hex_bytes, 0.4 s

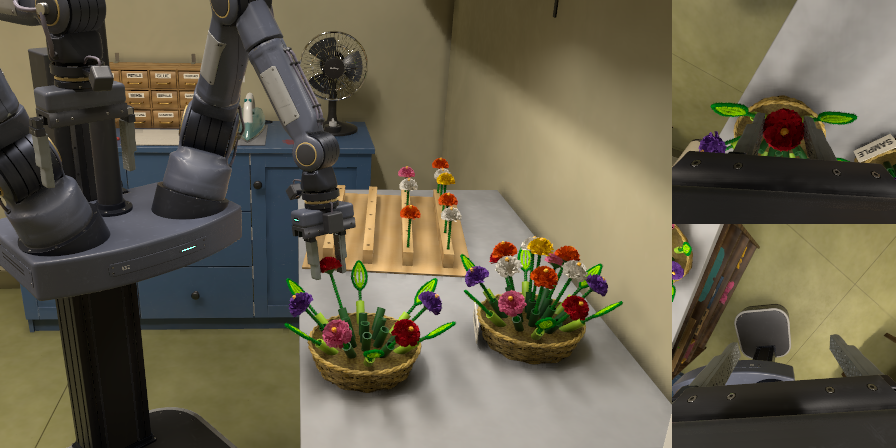R -345 308 942, 0 100 0, -73 0 -69, 110. L -2 570 1168, 12 98 -18, 84 0 54, 45. Base. Camera 1512, 1 38 93, 100 -2 0

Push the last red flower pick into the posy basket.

7F88017FD80080080000078D7FB9057FD80A800AD4800800800
